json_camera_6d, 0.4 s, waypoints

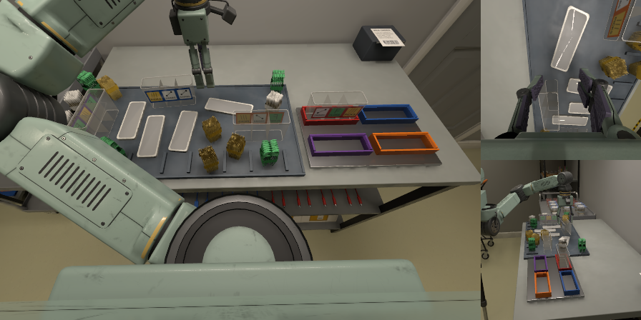R -93 -228 490, 1 50 86, 10 86 -50, 63. Base. Head -1 60. Camera 433, 0 -50 -87
{"arm": {"position": [-0.093, -0.228, 0.490], "rotation": [0.995, -0.090, 0.045, 0.100, 0.860, -0.501], "gripper": 0.063}, "base": [0.000, 0.000, 0.000], "head": [-0.019, 1.046]}

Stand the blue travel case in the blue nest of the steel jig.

{"arm": {"position": [-0.208, -0.238, 0.508], "rotation": [0.992, -0.106, 0.066, 0.124, 0.857, -0.500], "gripper": 0.063}, "base": [0.000, 0.000, 0.000], "head": [-0.019, 1.046]}
